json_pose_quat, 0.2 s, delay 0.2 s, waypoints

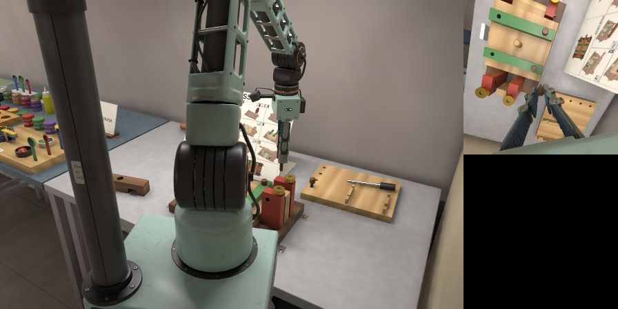R 493 -81 1022, 1 0 -100, 97 24 1, 16. Base. Camera -458 -131 1500, 87 18 -45, 20 -98 0
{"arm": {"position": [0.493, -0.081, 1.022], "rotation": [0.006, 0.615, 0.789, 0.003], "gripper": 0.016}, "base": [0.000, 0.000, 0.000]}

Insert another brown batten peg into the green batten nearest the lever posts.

{"arm": {"position": [0.408, -0.027, 1.031], "rotation": [0.001, 0.671, 0.742, 0.001], "gripper": 0.000}, "base": [0.000, 0.000, -0.001]}
